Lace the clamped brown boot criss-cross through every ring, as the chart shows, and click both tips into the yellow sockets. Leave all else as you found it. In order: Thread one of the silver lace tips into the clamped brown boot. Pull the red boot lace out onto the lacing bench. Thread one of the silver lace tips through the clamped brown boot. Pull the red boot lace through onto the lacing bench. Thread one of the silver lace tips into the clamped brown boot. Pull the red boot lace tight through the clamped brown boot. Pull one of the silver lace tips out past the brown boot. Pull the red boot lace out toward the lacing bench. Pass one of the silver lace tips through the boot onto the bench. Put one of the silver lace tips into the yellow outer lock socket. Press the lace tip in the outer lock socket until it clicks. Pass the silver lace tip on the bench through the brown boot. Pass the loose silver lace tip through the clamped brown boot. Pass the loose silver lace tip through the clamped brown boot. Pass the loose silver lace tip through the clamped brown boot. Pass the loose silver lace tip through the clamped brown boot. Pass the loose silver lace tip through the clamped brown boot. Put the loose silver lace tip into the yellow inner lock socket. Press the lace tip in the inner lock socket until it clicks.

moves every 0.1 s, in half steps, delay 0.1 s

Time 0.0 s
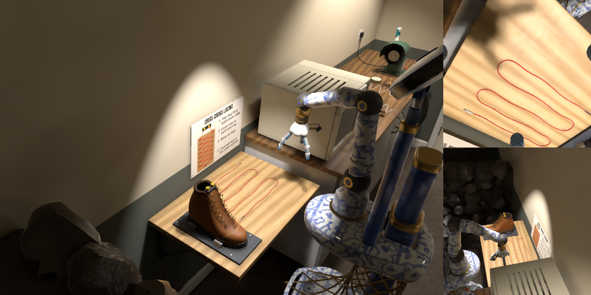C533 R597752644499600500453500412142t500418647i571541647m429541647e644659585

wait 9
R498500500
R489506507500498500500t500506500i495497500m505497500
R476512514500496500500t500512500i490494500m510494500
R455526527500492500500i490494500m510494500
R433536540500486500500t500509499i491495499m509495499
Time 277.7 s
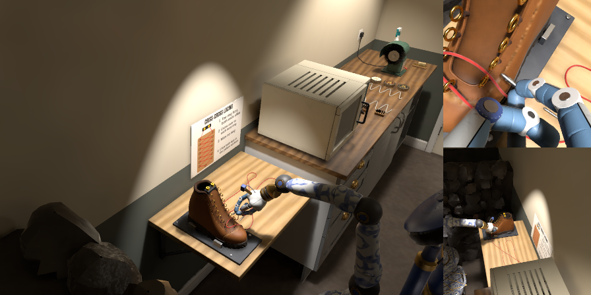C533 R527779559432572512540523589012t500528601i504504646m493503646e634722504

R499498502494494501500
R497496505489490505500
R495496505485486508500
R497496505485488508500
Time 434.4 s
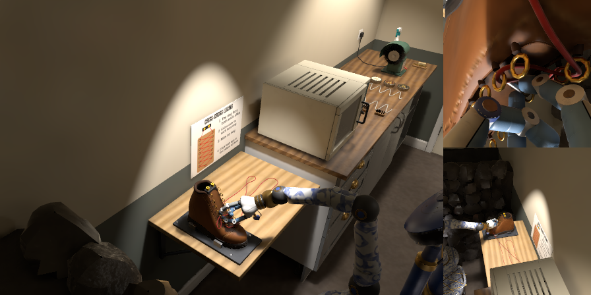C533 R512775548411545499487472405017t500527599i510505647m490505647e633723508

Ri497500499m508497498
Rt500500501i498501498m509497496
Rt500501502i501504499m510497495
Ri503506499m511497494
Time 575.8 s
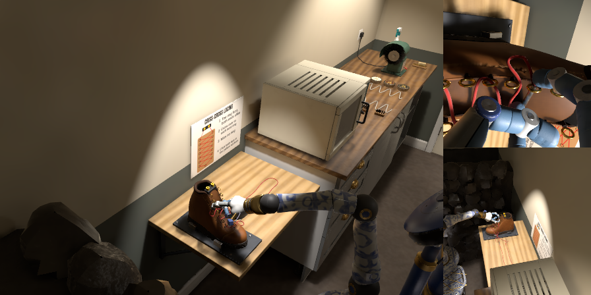C533 R507768546427554542479424562038t500529602i523513647m477513647e633723509

R499502496488510509500
R499500494488512509500
R499500494488512509500
R499500494487512507500
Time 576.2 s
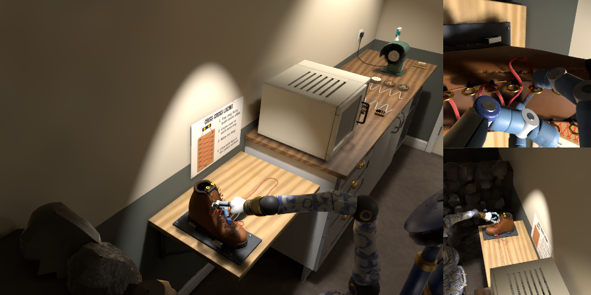C533 R507768545427554543489430570038t500528602i523513647m477513647e632723508

R501500496487512507500
R506494492491508506500
R513488487
R519484485502498500500
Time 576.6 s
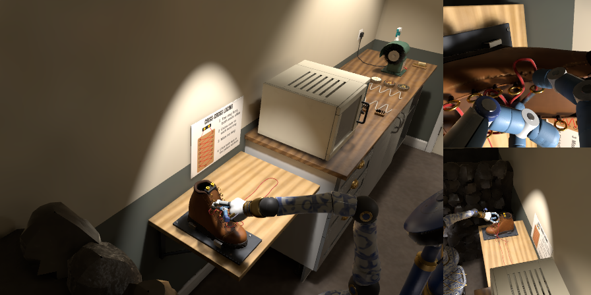C533 R507768544428553544498435576038t500529602i523513647m477513647e632723506

R518486488507494494500
R511488495518486488500
R502494501526474482500
R499496506539462474500
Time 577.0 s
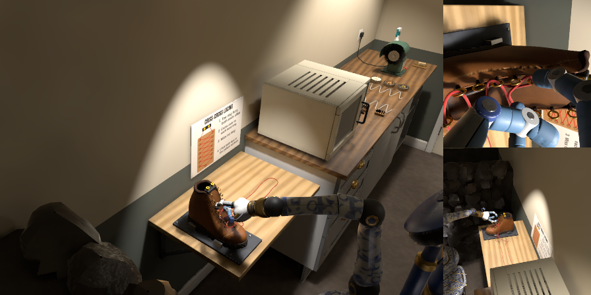C533 R510765541427553543492431572038t500528602i523513647m477513647e635722501

R499496506552454469500e507502523
R500494508562446467500
R500494510566440464500
R498494509569438463500
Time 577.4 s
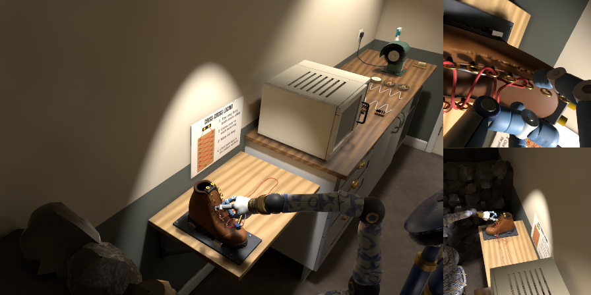C533 R510764543425554539459416537038t500529602i523513647m477513647e637722505

R498494509570438465500
R498494509571438469500e514518569
R500494510571438469500
R500494508571440471500
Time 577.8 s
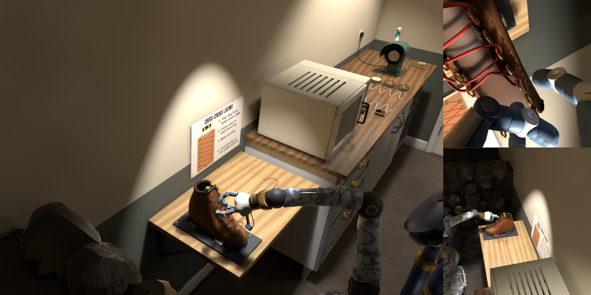C533 R510763544422554532437427472038t500529602i523513647m477513647e639724516

R499494506566444476500
R499496506557452481500
R499496506546460485500
R499498502532472488500
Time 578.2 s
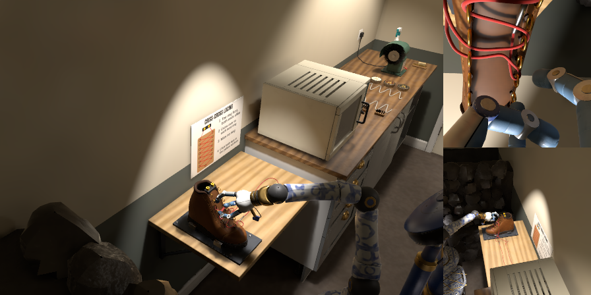C533 R510762546420554527449463422038t500529602i523513647m477513647e641729529

R499498504521484493500
hold
hold
R500500500500500500500
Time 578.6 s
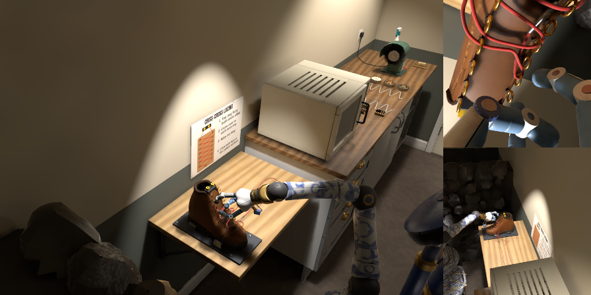C533 R510761546419554525460480411038t500529602i523513647m477513647e642732533

hold
Ri494496500m505497501
Ri495497501
Ri495497501m505497501
Ri493496500m506496500
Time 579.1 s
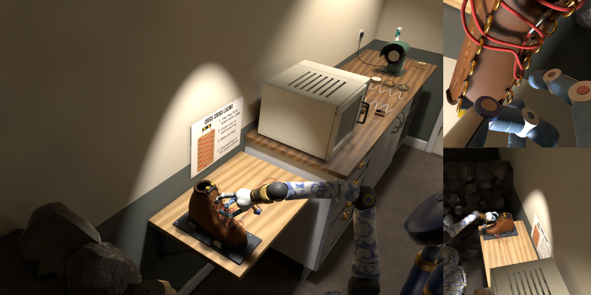C533 R510762546419554525460480411032t500528602i519511648m481511648e641732533

Ri493496499m507496499
hold
hold
hold
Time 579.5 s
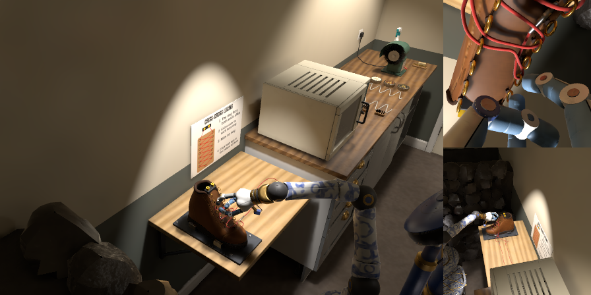C533 R510762546419554525460480411022t500529602i512507647m487507647e641732533

hold
hold
R504504499499504502500
R508510500497510505500
R513516501494520508500t500499498e509476453
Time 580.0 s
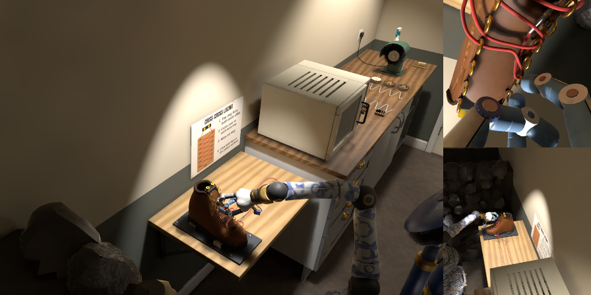C533 R510762546419553525459480411021t500528603i512507647m488507647e642731533

R515522503493526512500e507468433
R511524504492522510500t500499498e501470432
R508522506494516508500e494480448
R500520510
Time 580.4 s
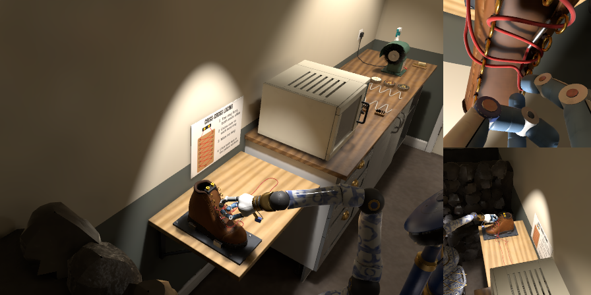C533 R512766547420549535448472419021t500528600i512507647m488507647e643726521

R496516511
R496508507t500501501
R499502502t500501502
Rt500501501
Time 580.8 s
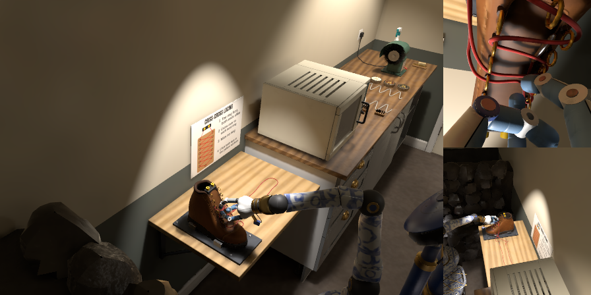C533 R512769549421549537445470422021t500528600i512507647m488507647e642725518

Rt500499498
Rt500499498
R498502500t500499498
R497504503
R495504505
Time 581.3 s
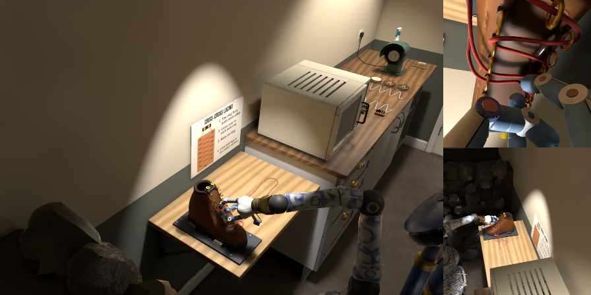C533 R512770549421549537445470422020t500527599i512507647m488507647e641725518

R497504507
R497504505t500500501
R497504503t500501502
Rt500501502
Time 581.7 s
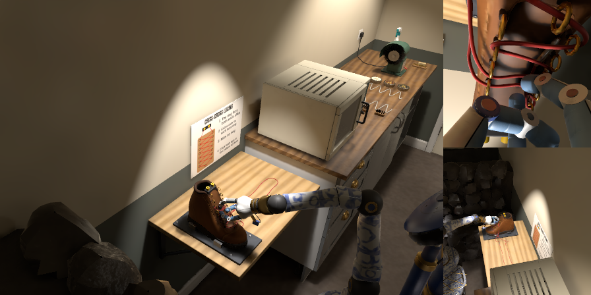C533 R511770550421549537446470422020t500527599i512507647m488507647e640725519

hold
Rt500499498i501500500
hold
hold
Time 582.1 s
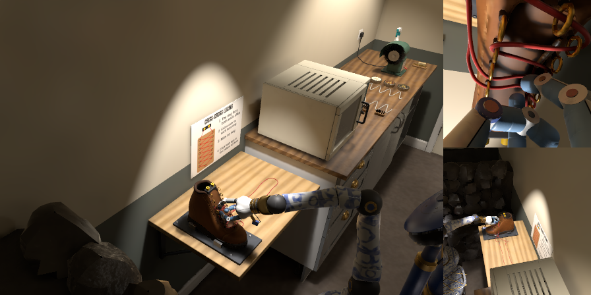C533 R511771550421549537446470422021t500528601i511507647m488507647e640725519

R500502500
hold
R500504500
Rt500501501
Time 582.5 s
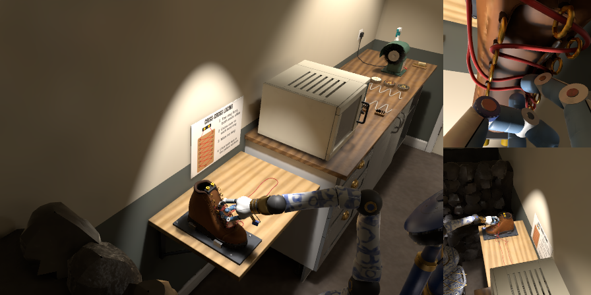C533 R511771550421549537446470422020t500527599i512506647m488507647e640725519

R500502500t500501502
Rt500501502
hold
Rt500499498
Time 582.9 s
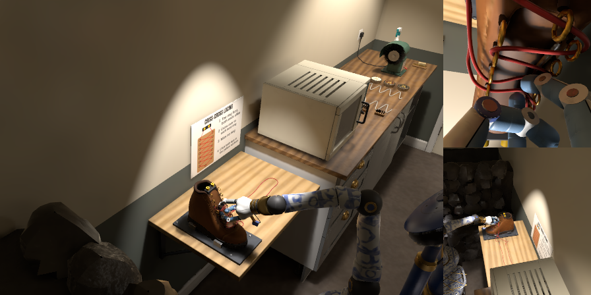C533 R511771550421549537446470422021t500528601i511506646m488507647e640725519

Ri496498500m505497500
hold
hold
hold
Rt500500501
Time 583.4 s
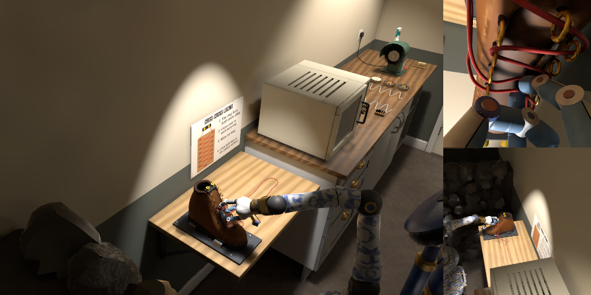C533 R511771550421549536446470422016t500527599i509505647m492505647e640725519

Rt500501501
Rt500501502
Rt500501502
hold
Rt500499498
Rt500499498
Rt500499498
hold
Ri496498498m503498498
hold
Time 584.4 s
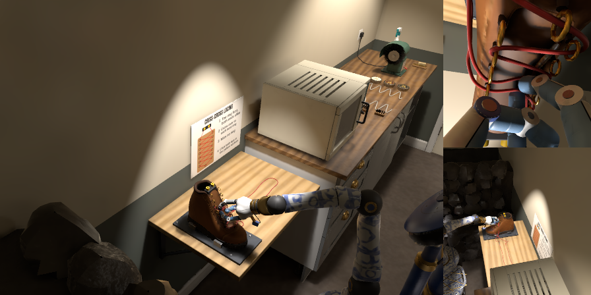C533 R511771550421549536446470422016t500527599i509505647m492505647e640725519

Rt500501501
hold
Rt500501502
Ri497499499
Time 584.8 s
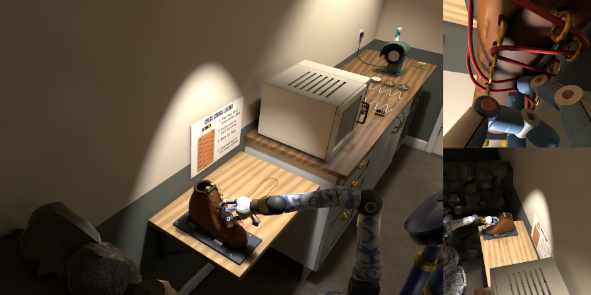C533 R511771550421549537446470422015t500528600i508504646m492504647e640725519

Rt500499499
Rt500499498
Rt500499498
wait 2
R502498500t500500501
R503496497
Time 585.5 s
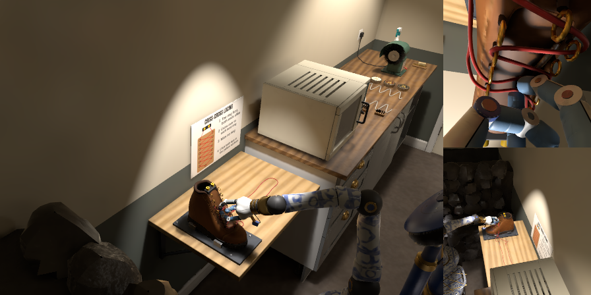C533 R511771550421549537446470422014t500527599i508504646m492503647e640725519

R505494495t500501502
R505492495t500501502m503500499
R505492495
R503494497t500500498
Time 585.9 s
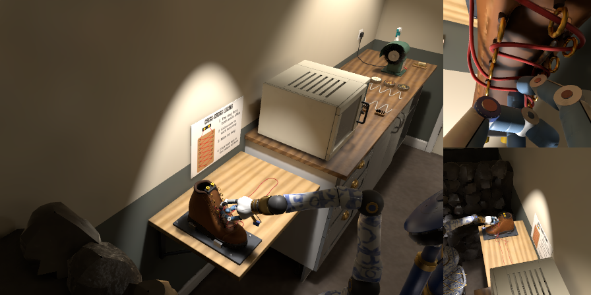C533 R512770549421549537445470422015t500528601i508504646m492503647e641725518

R504496499t500499498
Rt500499498
hold
hold
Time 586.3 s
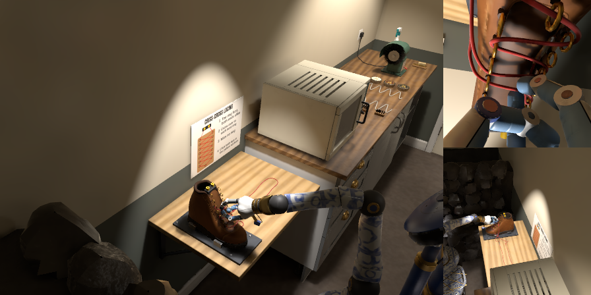C533 R512770549421549537446470422014t500527599i508504646m492503647e642725517

R501494496496504501500
R504488489492508502500t500500501
R507484484488512503500t500501502
R506482482486514503500
R497482480479522507500
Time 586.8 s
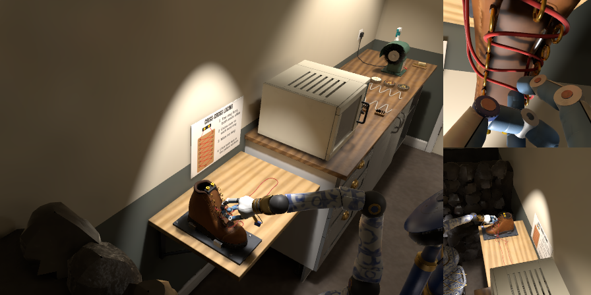C533 R513768547422550538442466426014t500527600i508504646m492503647e642724515

R487486480474528510500t500499498
R480488478471532515500t500499498
R480490478469534517500t500499498
R477492479467534518500
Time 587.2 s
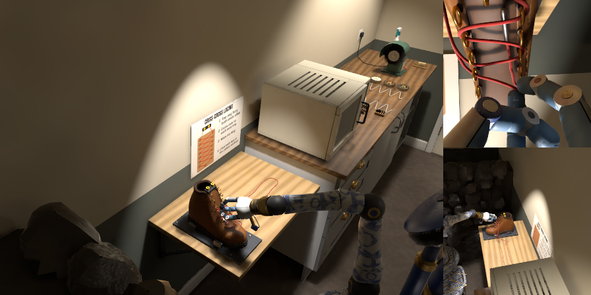C533 R511765543426552543433450445014t500527599i508504646m492503647e638723510

R472498484465532518500
R470502486465532518500t500500501
R470502486467530518500
R473500488473526515500t500501502
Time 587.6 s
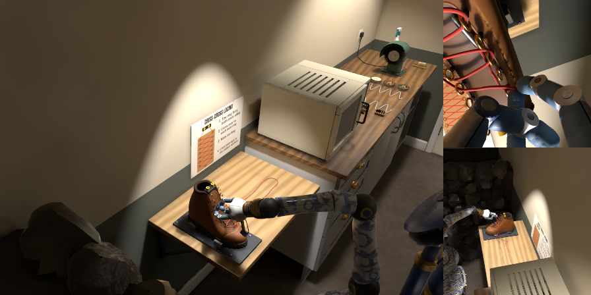C533 R506764539430554547431432476014t500527598i508504646m492503647e631724511

R477500489478522513500t500501502
R479502490484516510500
R481502490489510507500t500500499
R482500492491506506500t500499498
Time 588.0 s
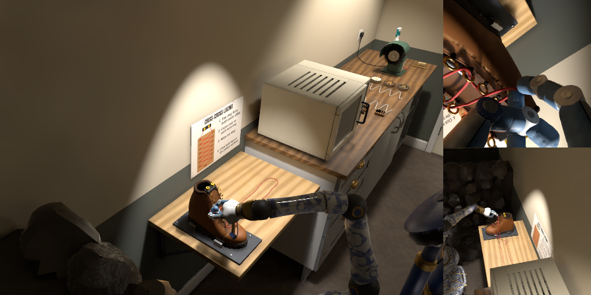C533 R501764537433556549436423500015t500528601i508504646m492503647e624727514

R483500490493504506500t500499498
R483498490497504505500
R485498489499502502500
R488498491
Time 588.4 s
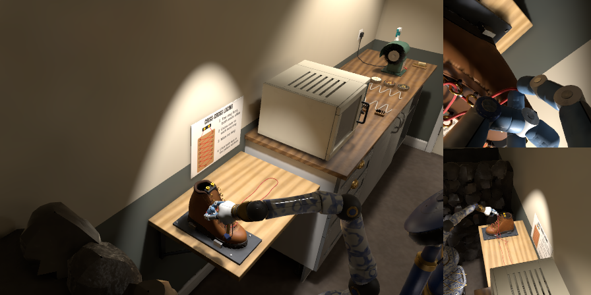C533 R497764535433556549439421506014t500527599i508504646m492503647e620728515

R489496490498500500500t500501501
R489496490t500501502
R491498490e489506507
hold
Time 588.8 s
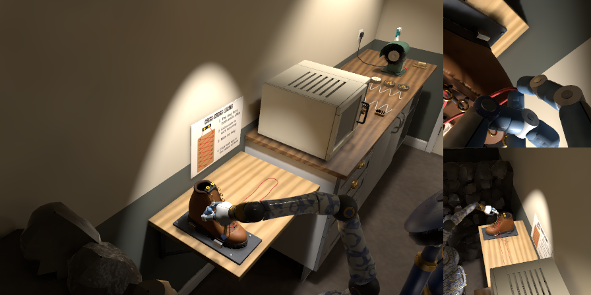C533 R495764533433556548439421507015t500528600i508504646m492503647e617729515

Rt500499499
R500498500t500499498
hold
hold
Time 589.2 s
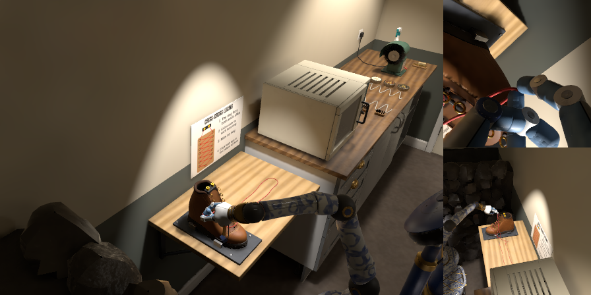C533 R494764532433556548439421507014t500527600i508504646m492503647e617730516

R500500500503498497500
R500498498509494494500
R498498499512490491500t500501501
R498498499516486490500t500501502
